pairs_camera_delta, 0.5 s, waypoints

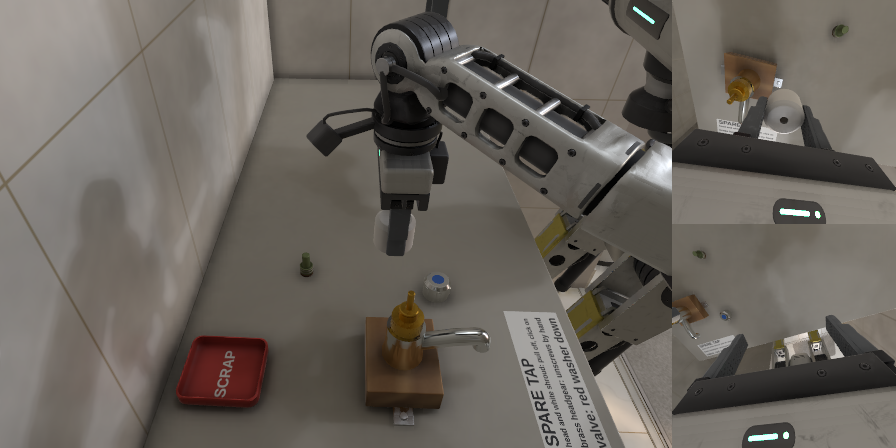R 145 -303 675, 0 76 64, 12 -64 76, 110. L 70 7 543, 0 76 65, 4 -65 76, 46. Base. Camera 526, 0 -76 -64

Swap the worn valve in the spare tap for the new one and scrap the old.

R: position x=-1 y=+1 z=+0 | L: position x=+15 y=+33 z=-70 rotation rx=-0.1 ry=-4.5 rz=-4.2 grip=-10 | base forward=+0 left=+0 turn_left=+0.0
